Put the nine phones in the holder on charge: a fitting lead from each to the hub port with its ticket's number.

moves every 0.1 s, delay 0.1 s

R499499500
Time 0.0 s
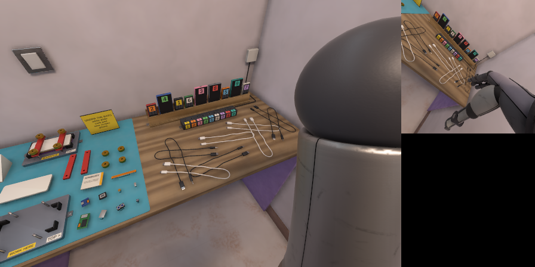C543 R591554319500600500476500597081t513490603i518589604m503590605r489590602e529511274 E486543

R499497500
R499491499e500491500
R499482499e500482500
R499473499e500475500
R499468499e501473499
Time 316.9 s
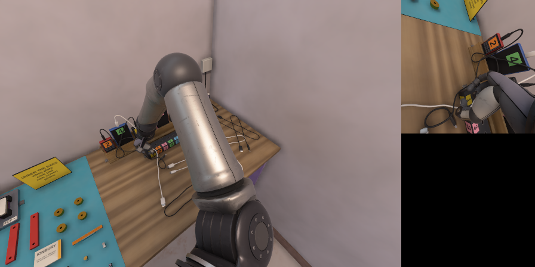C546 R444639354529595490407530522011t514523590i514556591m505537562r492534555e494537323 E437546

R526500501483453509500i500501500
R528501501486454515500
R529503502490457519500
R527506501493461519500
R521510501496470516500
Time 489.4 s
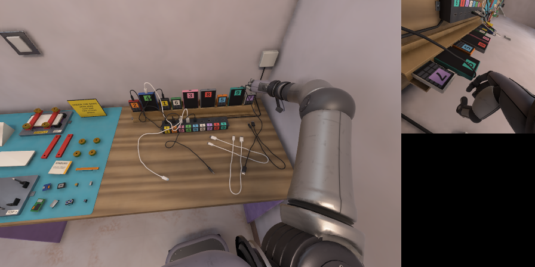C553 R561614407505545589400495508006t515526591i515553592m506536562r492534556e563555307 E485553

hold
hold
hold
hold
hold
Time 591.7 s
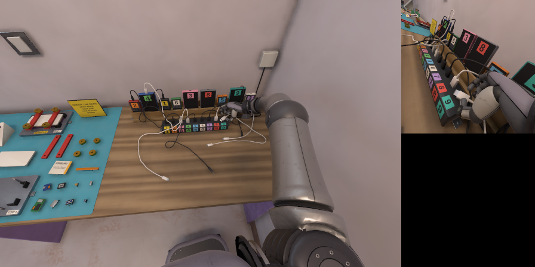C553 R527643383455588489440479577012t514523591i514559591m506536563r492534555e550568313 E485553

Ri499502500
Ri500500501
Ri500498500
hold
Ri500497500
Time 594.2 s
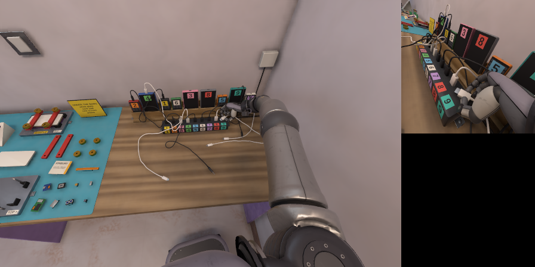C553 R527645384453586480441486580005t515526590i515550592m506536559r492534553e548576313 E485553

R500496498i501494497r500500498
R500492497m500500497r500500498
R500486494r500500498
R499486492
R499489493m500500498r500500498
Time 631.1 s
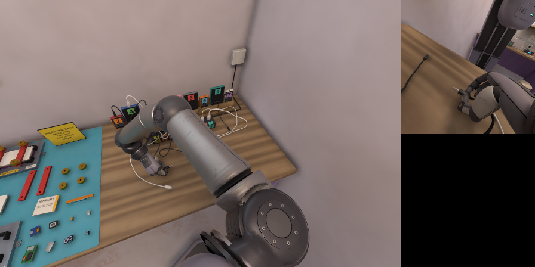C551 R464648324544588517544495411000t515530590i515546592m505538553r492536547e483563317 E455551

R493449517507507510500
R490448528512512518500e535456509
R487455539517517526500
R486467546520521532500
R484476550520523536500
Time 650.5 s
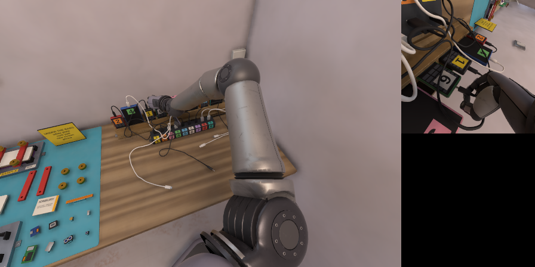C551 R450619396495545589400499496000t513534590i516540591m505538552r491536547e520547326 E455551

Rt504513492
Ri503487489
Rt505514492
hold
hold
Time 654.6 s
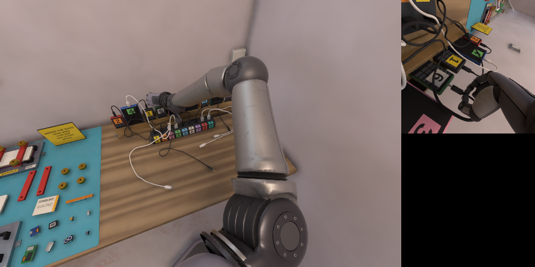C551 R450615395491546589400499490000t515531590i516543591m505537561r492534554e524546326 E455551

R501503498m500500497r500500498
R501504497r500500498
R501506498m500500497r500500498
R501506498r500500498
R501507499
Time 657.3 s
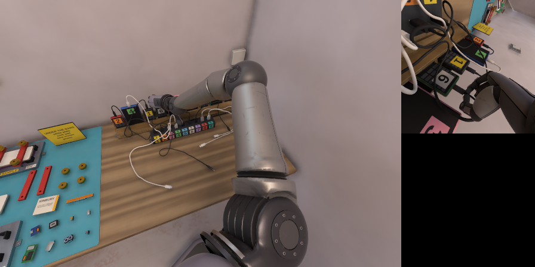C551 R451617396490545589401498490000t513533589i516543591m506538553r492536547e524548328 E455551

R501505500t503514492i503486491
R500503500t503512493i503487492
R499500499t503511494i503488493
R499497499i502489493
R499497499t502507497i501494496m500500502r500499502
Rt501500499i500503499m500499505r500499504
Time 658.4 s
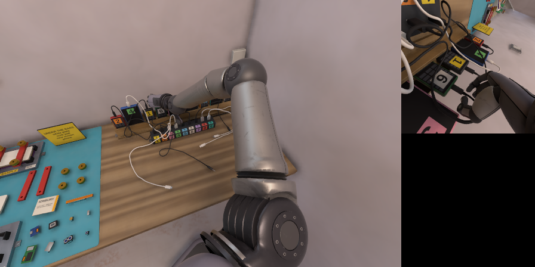C551 R450617396491546589400499490006t515527590i515553592m506537561r492533555e524547326 E455551

R500499498i500499500
R501498493
R502496487
R502493477t499499500
R503490470t500498500i500502500
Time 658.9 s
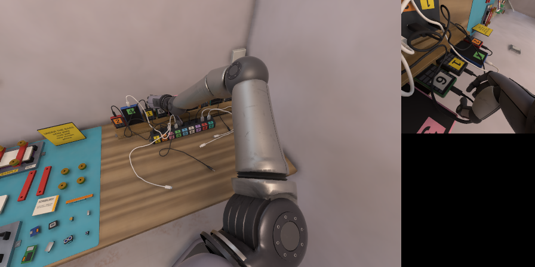C551 R451616392491546589400499490008t515525591i515553591m506537562r492533556e524544325 E455551

R505488464t500499500e511479491
R508488460498498498500
R509496453491490493500
R506506447482482486500
R502518446475475481500
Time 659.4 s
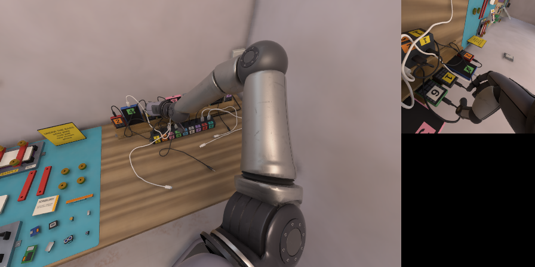C551 R453614373486554583402505480010t515524591i515555592m506537562r492533556e530535321 E455551

R498527448471471476500
R496532451469469473500
R496532452469468471500
R498528450469469469500e463514509
R500523447469471468500
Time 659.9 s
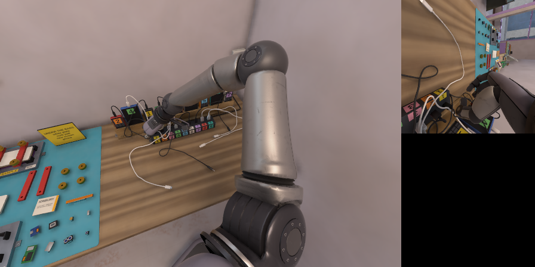C551 R452628350487590542428520434010t515524591i515555592m506537562r492533556e525538322 E455551

R502518443470473467500
R504514440471474467500
R508511439472476468500
R510511439473478470500
R512516442475481472500
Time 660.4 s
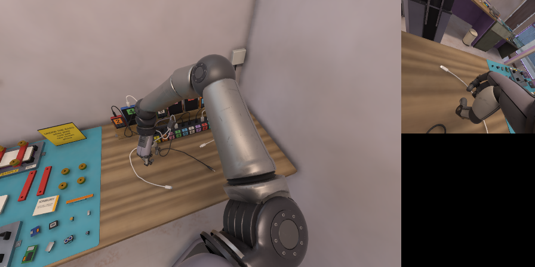C551 R455635326521598505465512407010t515524591i515555592m506537562r492533556e506543322 E455551

R511521448478484476500
R509526463485490484500
R505527477493495492500
R503519489
R502510495
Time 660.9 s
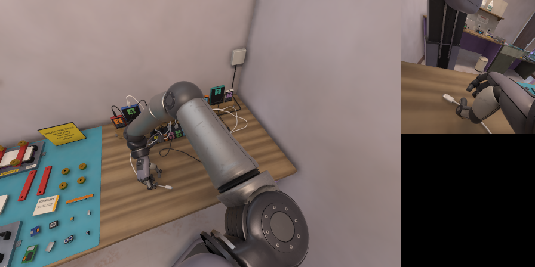C551 R460645308547587488484495401010t515524591i515555592m506537562r492533556e490557320 E455551

hold
hold
hold
R508506499500499500500
R515512498
R518517498
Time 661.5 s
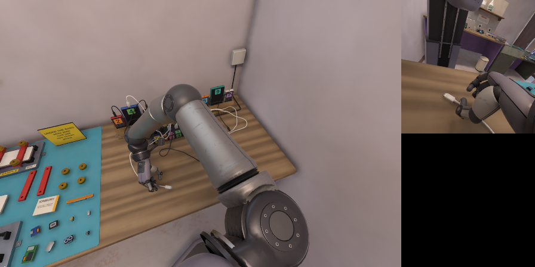C551 R462647308547587488484495401010t515524591i515555592m506537562r492533556e490559321 E455551

R514517498
R508515498
R503512498
R501508499
R500505499
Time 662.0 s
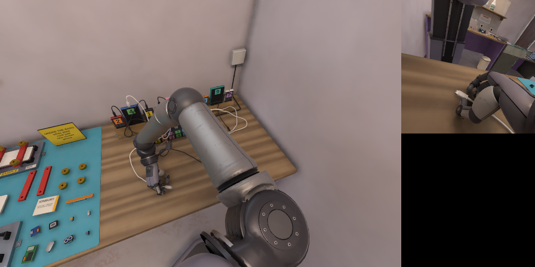C551 R466654307547587488485495401010t515524591i515555592m506537562r492533556e491562321 E455551

R500502499
hold
Rt499500500
Rt499505500i500495500
hold
Ri500495500
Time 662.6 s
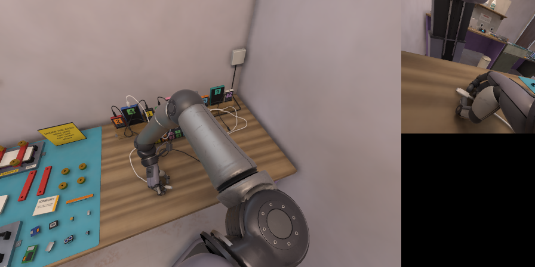C551 R466655308547587488485495401006t515526590i515552592m506537562r492533556e491563321 E455551

Ri501495500
Ri501495500
Rt500497500i500499500
Rt501507495i502492494m500500499r500501498
Rt502517490i503484488m500500497r500500497
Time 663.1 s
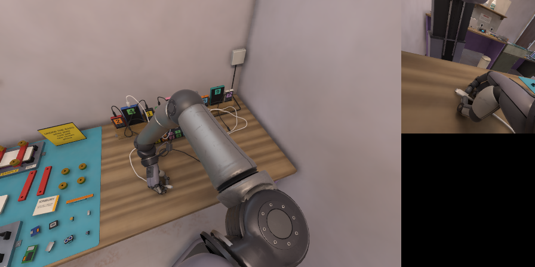C551 R466655308547587488485495401002t515527591i516548592m506537562r492533556e491563321 E455551

Rt502520488i503483487
Rt502516491i502486490m500500497r500500498
R500497499t501511494i501490493m500500497r500500498
R500493499t501510495i502491494r500500498
R500487499m500500497r500500498
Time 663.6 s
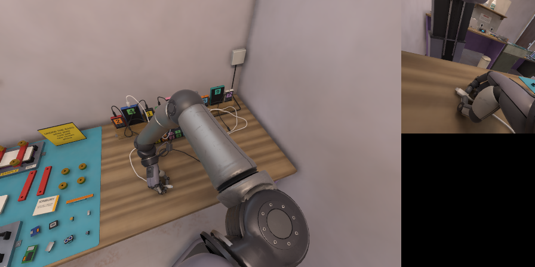C551 R466655308547587488485495401002t515528590i519547592m506537557r492534552e491562321 E455551

R500481499r500500498
R500481499
Rt504510495i495491494m500500498r500501498
hold
hold
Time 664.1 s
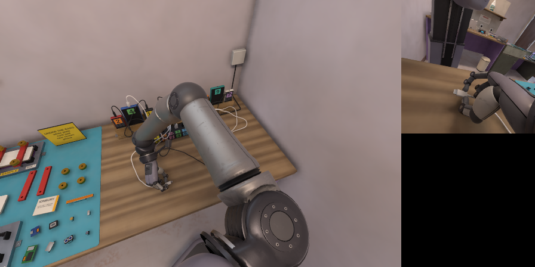C551 R466649308547587488485495401002t514528590i519547592m506537554r492534549e492558322 E455551

Rt504513494i501488494m500501499r500501499
hold
hold
R499483501
R499467504502501500500
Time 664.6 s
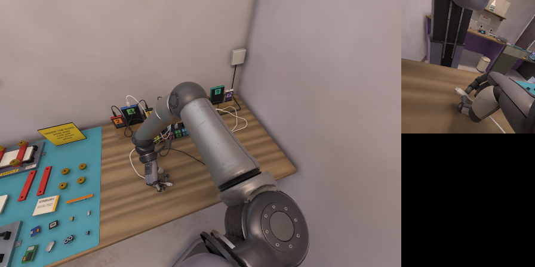C551 R466649308547587488485495401002t516528591i515547592m506538553r492535548e493557321 E455551

R498453511512506501500
R497448518524512501500t502514492i503487492r500501499
R496451525536517503500t502516490i503485490
R495458531544518504500t503519488i504483487
R494467537549516507500t503521486i504481485
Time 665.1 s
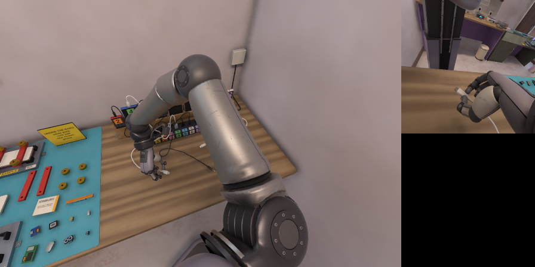C551 R465631314545589504473518405002t516528591i515547592m506538553r492536547e499538318 E455551

R494472542550512509500t504523484i505479483
R495476547548507514500t504525482i506478481
R497479551545502519500
R500481554540497525500i506478481
R502481556534493529500
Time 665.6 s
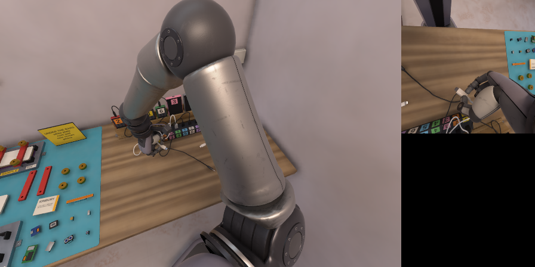C551 R463618338533570563448569450002t515528591i515547592m506538553r492536547e497514294 E455551

R504480557527491534500
R507480558521490538500e535500522
R510480559515490540500
R513480560511492540500
R514481561507494539500
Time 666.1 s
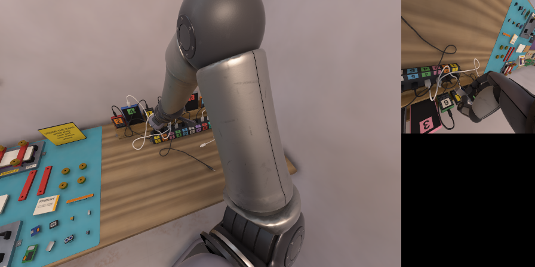C551 R464608365491550586420548464002t515528591i515547592m506538553r492536547e517515304 E455551

R514483561505496537500e596563548
R511489562503498533500e568567538
R509497560502499526500
R504506550501500515500
R499511537
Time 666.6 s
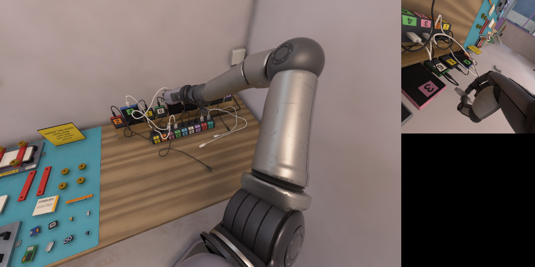C551 R467603392465534587408505461002t515528591i515547592m506538553r492536547e541539321 E455551

R496509520
R497504508t503521485i505481485
Rt503517489i504484489m500501499r500501499
Rt502513492i503488492
Rt502512492m500500499
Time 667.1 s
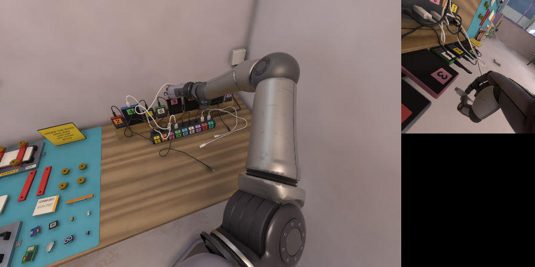C551 R467606400464533588408503461002t516528591i515547592m506538552r492537546e537542323 E455551

R500500499500500501500r500499500
R500504499500499502500
R500508499500497502500
R500507498
hold
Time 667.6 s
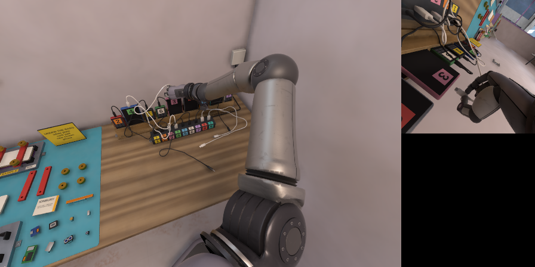C551 R467607400463532587408501460002t515528590i515547592m506538551r492536546e537544324 E455551

R500500498
hold
hold
R500499500499498502500t502512494i503489493m500500501
R500500500498496504500t501511495
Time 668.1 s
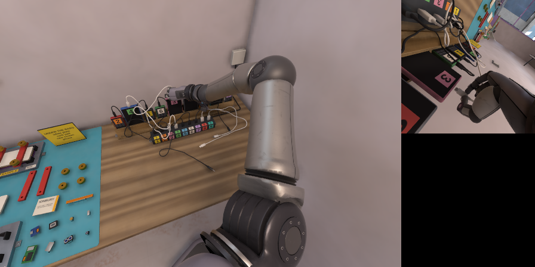C551 R467608399461532586409500458002t515528590i515547592m506538552r492536546e537545324 E455551

R500501499498496503500t501510495i502490494
R500502498i502491494
Rt502509496
R500502499i502492495
R500502499
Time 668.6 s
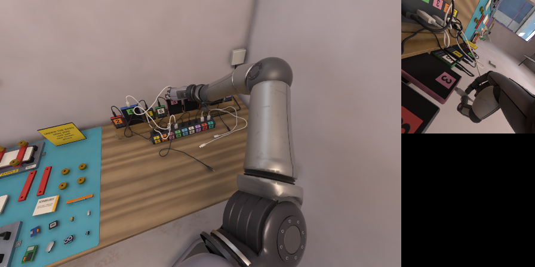C551 R467609399457532584411497455002t515528591i516547592m506538552r492536546e536546325 E455551

R500503499i502491494r500500501
R500503499t502511495i501489493
Rt502512493i501487491
Rt503514492i500486490
Rt503516491i502485489
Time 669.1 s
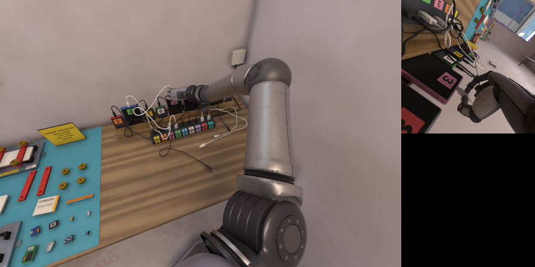C551 R467610400457532584411497455002t515528591i516547592m506538552r492536547e535546325 E455551

Rt503517490i503484489
hold
Rt504517490
R499499499
R499498499
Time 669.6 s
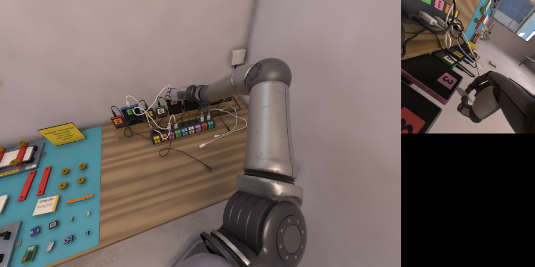C551 R467610400457533584411497455002t515528591i516547592m506538552r492536547e535546325 E455551

R499497499
R500496499t502516491i503486490
R500496499t501511494i502490493r500500499
Rt501508496i502493495
hold
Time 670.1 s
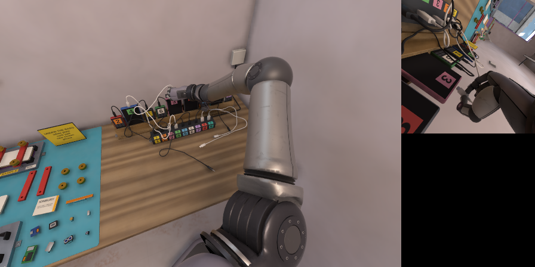C551 R467609399457533584411497455002t516528591i516546592m506538552r492536547e536545325 E455551

hold
Ri500492495
hold
hold
hold
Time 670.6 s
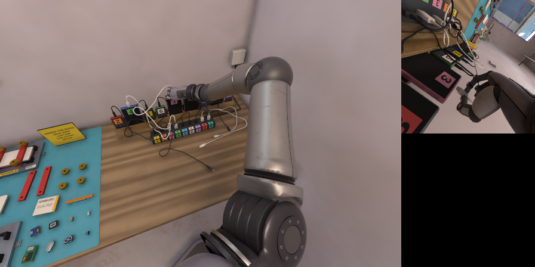C551 R467609399457533584411497455002t516528591i518547592m506538552r492536546e536545325 E455551

hold
R499499498505503504500
R498499498511505508500t501511494i500489493r500500501
R499499499514507509500t501512494i500488492e520524503
R500499499514507509500t502512494
R500498499513507508500i502489493
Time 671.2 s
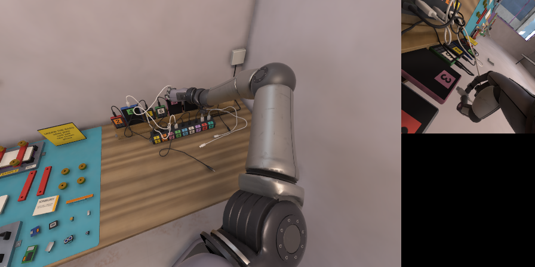C551 R467608400460519590408495460002t516528591i516547592m506538552r492536547e541552325 E455551

R499499499511506506500
R499499499507504504500
R499500499
hold
hold
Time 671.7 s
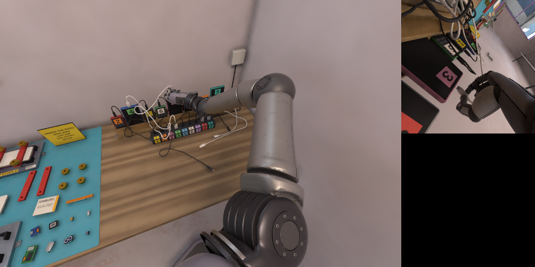C551 R467608400465505594406492466002t517528591i515547592m506538552r492536547e542556326 E455551

hold
R500499499499500496500
R500499499497500491500
R500499498497500489500
R500499498497501488500
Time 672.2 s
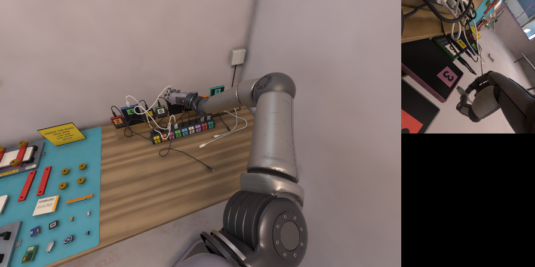C551 R467608400466509594406497466002t517528591i515547592m506538552r492536547e542553325 E455551

R500499499497501490500
R500499499497501492500
R500499499498500495500
hold
Rt500512494
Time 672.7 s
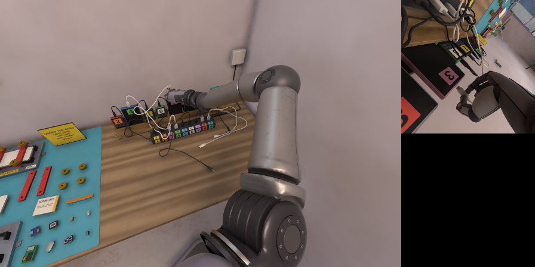C551 R467608400468517593406508466002t517528591i515547592m506538552r492536547e542549325 E455551

hold
hold
R499499499
R498500499
hold
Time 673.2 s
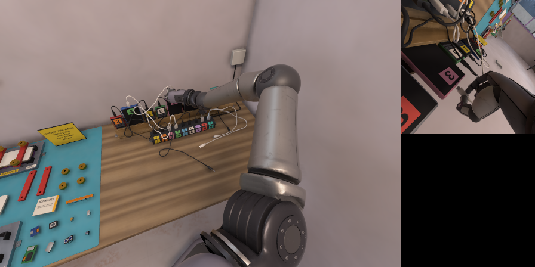C551 R467608400468517593406508466002t517528591i515547592m506538552r492536547e542549325 E455551

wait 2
R500500498
hold
R500501498
R500502498
R499503498
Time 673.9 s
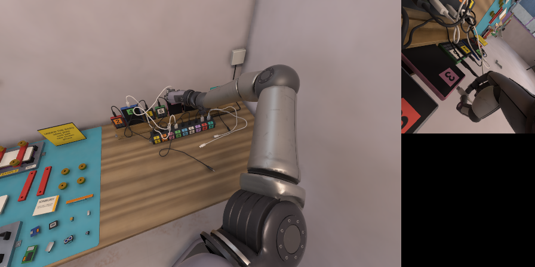C551 R467609400468517593406508466002t517528591i515547592m506538552r492536547e541550325 E455551

R499503499
R500503499
Rt500515492i503485491
Rt501518490i504483489
Rt502520488i504481486
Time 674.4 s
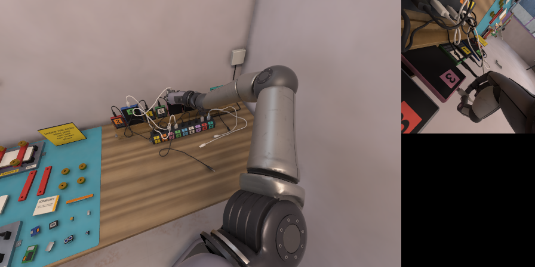C551 R467610400468517593406508466002t515529591i515547592m506538552r492536547e541550325 E455551

Rt503522485i505479483
Rt504524483i506477480
Rt505525482i506476479
hold
hold
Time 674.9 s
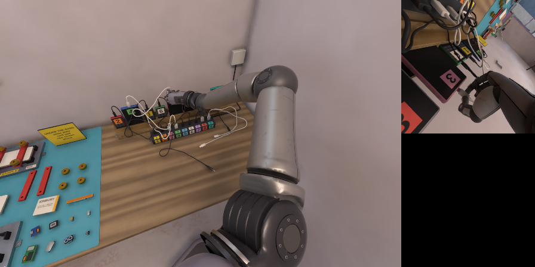C551 R467610400468517593406508466001t513529591i515546592m506538552r492536547e541550325 E455551

hold
hold
hold
hold
R500500499499500501500
R500500499498500503500
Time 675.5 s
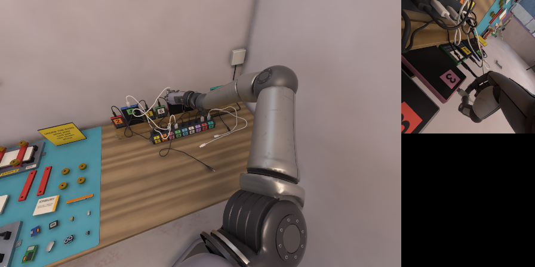C551 R467610400468517593406508466001t513529591i515546592m506538552r492536547e541550325 E455551

R500500499498500505500
R501500499498500506500
R500501499
hold
R500502499
